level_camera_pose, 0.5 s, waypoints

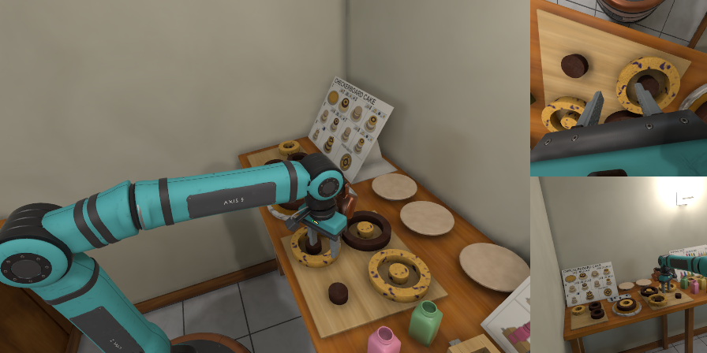R 57 610 539, 0 100 1, -69 -1 72, 56. Base. Camera 702, -9 56 82, 99 16 0
R514653385500600501431499572056 B500500500

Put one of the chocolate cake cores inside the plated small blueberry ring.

R519659362500600500431500573056
